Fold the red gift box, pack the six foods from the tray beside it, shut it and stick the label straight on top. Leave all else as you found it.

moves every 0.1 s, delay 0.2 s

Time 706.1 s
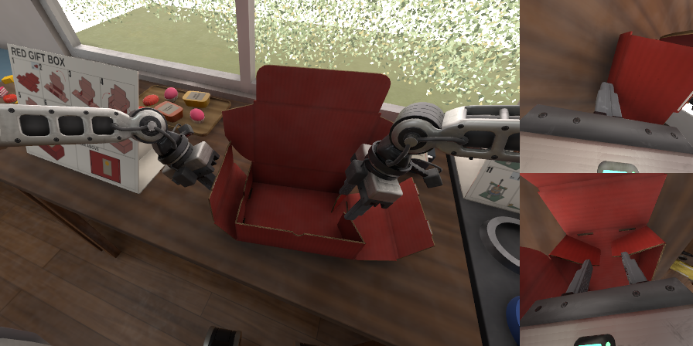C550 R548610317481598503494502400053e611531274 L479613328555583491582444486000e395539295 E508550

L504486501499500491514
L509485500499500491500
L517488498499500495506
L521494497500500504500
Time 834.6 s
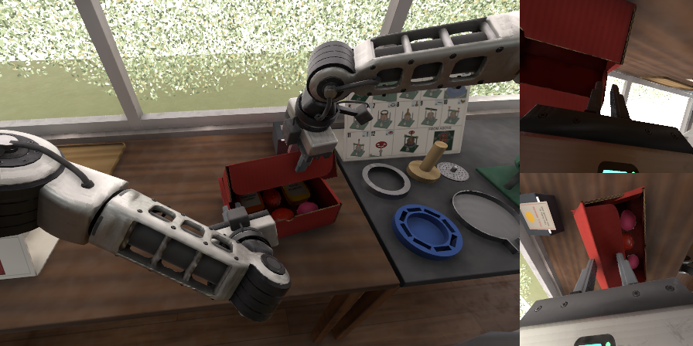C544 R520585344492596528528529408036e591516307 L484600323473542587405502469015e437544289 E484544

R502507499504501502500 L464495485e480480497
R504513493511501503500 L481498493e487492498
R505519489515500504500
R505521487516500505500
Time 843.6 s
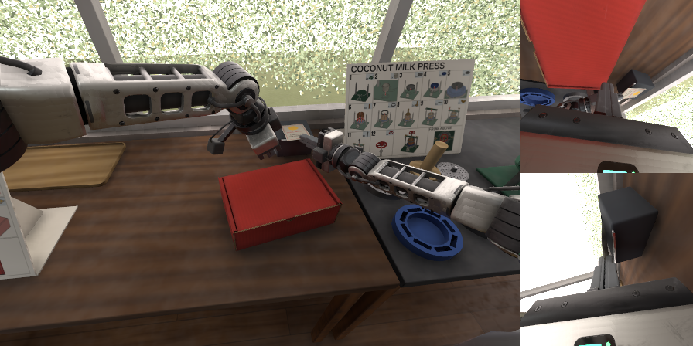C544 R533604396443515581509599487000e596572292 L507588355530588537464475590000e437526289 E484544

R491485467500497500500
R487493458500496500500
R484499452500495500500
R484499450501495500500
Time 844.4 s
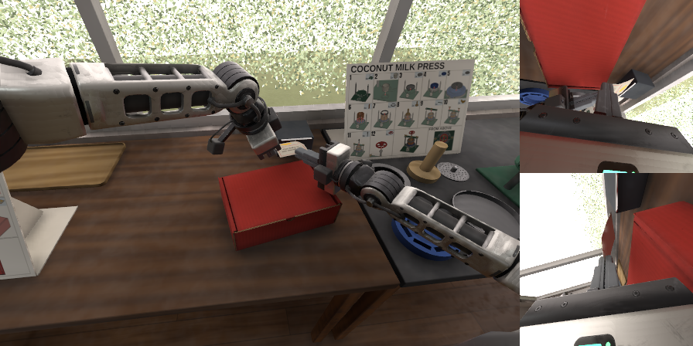C544 R524595363436516575511599488000e605582268 L507588355530588537464475590000e437526289 E484544

R485500455500496500500
R487499462500497501500
R491500472500497501500
R494500482
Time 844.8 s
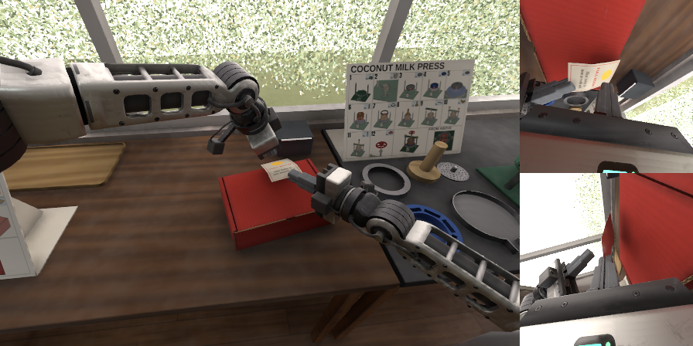C544 R517595342431516571511599489000e604587251 L507588355530588537464475590000e437526289 E484544

R497500492
hold
hold
hold
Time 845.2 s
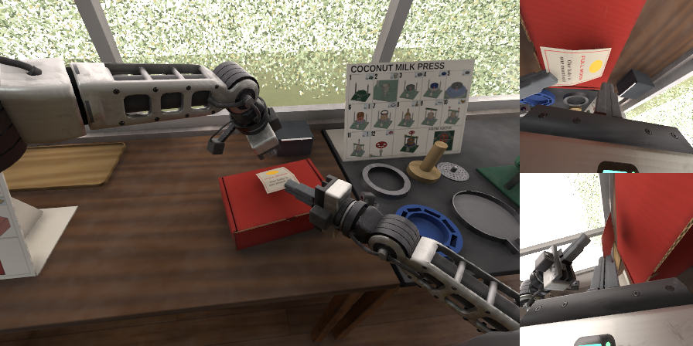C544 R515595336430516569511599489000e603588245 L507588355530588537464475590000e437526289 E484544

hold
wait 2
R501503500500498500500 L500505500
R503507501500497500500 L501510500
R504510501 L501516500
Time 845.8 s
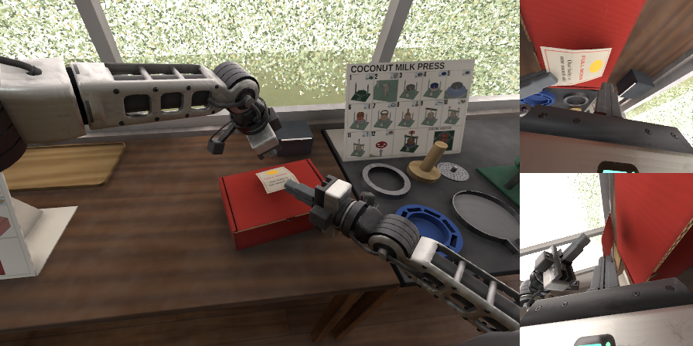C544 R515595336429516569511599489000e603588245 L507588355530588537464475590000e437526289 E484544

R502511500500499500500 L501520500
R500513499 L501522500
R500514500 L501522500
R500515500 L500520500
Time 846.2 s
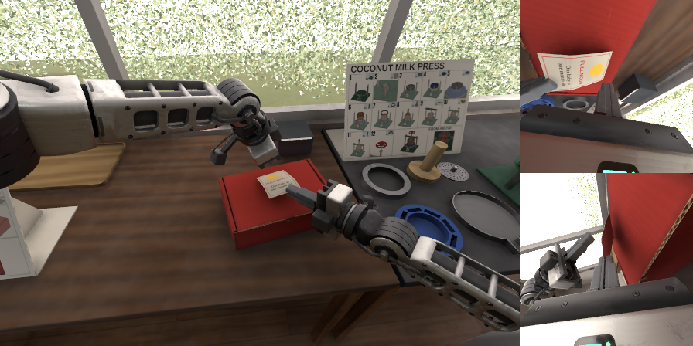C544 R516599336428516567511599489000e607584248 L508596355530588537464475590000e438529290 E484544

R500513500 L500519500
R500508500 L501516500
L501513500
L499512500
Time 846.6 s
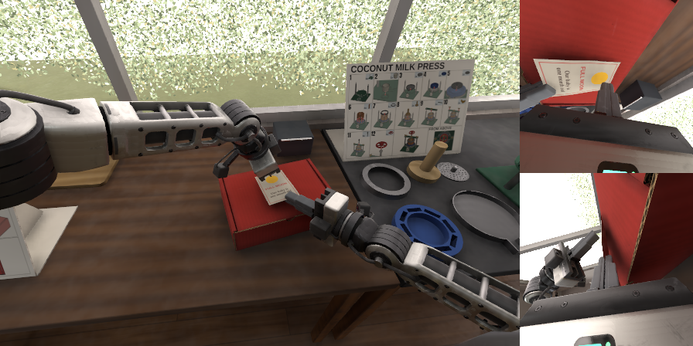C544 R516605336428516567511599489000e606585248 L508604355530588537464475590000e439535290 E484544

L499511500e501503499
L500507500e502502500
L500505500500500500500e501501500
hold
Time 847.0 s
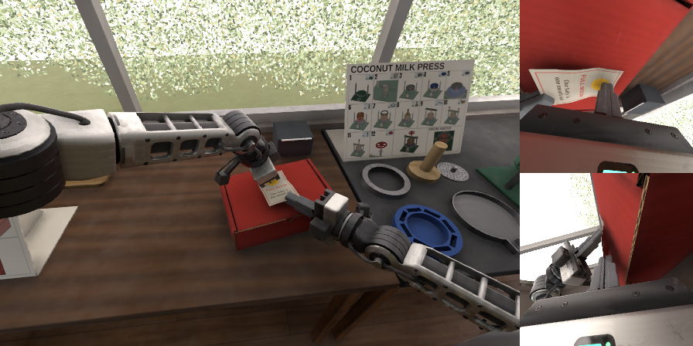C544 R516605336428516567512599489000e606585249 L508608356530588537464475590000e440537290 E484544

hold
hold
hold
hold
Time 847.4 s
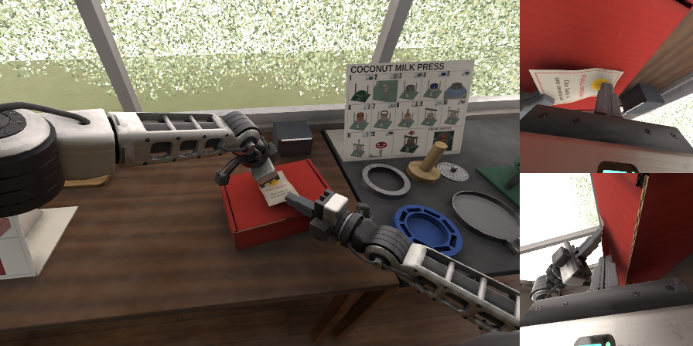C544 R516605336428516567511599489000e606585249 L508609356531588537464474590000e440537290 E484544

R500500500500500500514
R500500500500500500508
hold
hold
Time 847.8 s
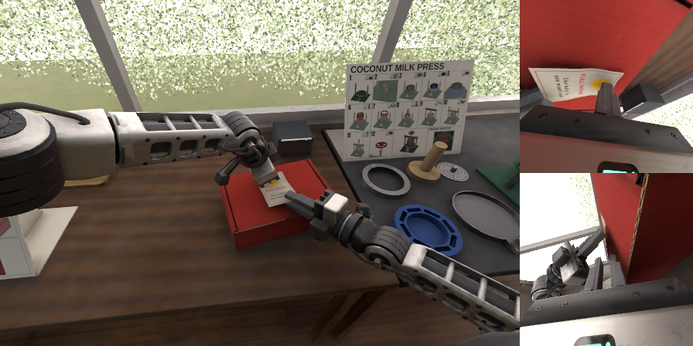C544 R516605336428516567511599489014e606585248 L508609356531588537464474590000e440537290 E484544

R505500497
R512498490
R518497485
R519497483
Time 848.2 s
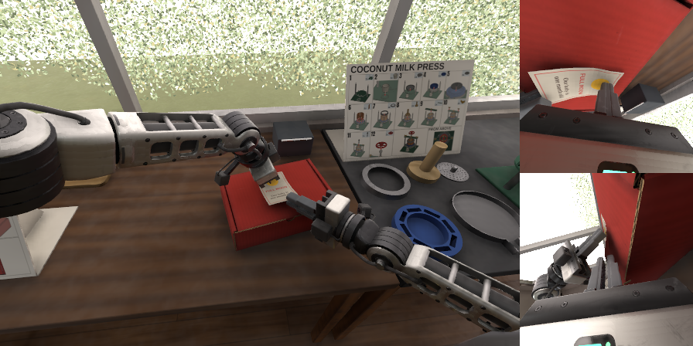C544 R518605335428516567511599489006e607584248 L508609356531588537464475590000e440537290 E484544

R525494487500500500507 L501501499
R536490494 L501495497
R543487498500500500508 L503492491
R543486499 L505494483
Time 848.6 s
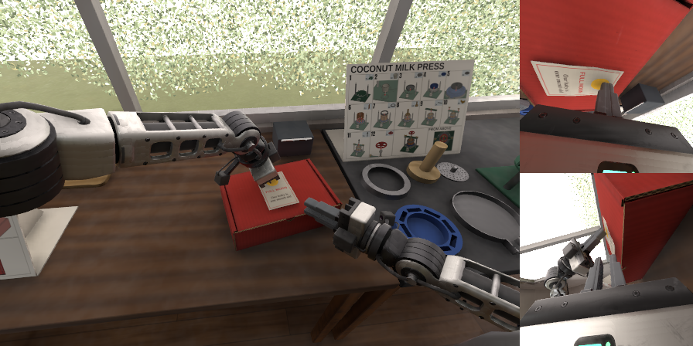C544 R528603328428516567512599489013e615574242 L508608355530588537464475590000e440537290 E484544

R539487500500500500508 L505500482
R532489501e507474491 L503506490
R527491501e500495477 L501508498
R525493501501501501500e497505473 L501509500
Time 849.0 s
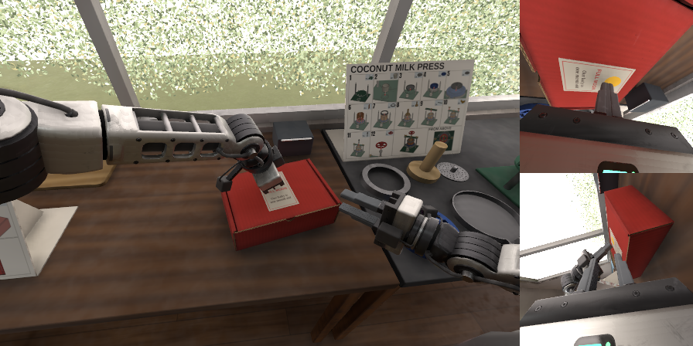C544 R545597327427516566512599489029e625551244 L510607349530588537464475590000e438533290 E484544

R516496501e497505483 L500506500
R507500501 L500504500
L501499498
L502493495
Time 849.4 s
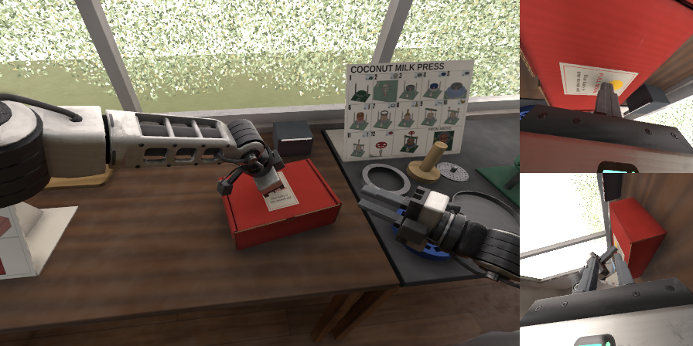C544 R554595328427515567511599490029e624551236 L510609349530588537464474590000e438534290 E484544

L504493487
L506497481
L505506485
L502511495
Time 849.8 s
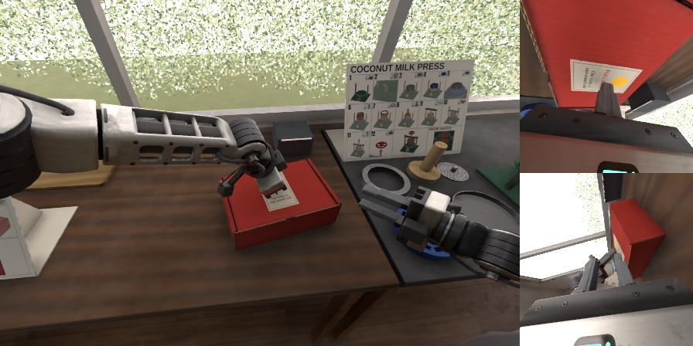C544 R554595328428515567511599490029e624551236 L511607345530588537464475590000e437532290 E484544

L500510499
L500504500
L500499499
L501493496
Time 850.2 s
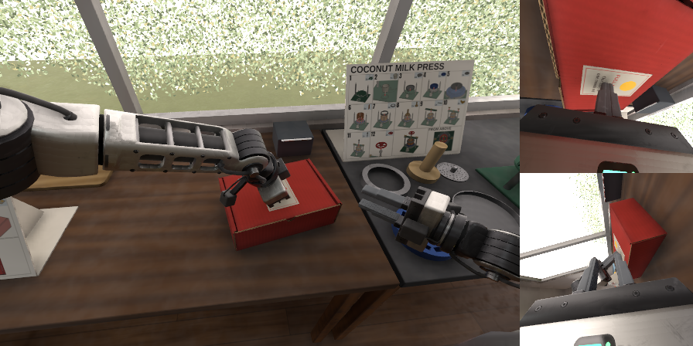C544 R554595328428515567511599490029e624551236 L512609343530588538463474589000e438532290 E484544

L504492487
L506497481
L505506485e502497500
L502512494e505503501
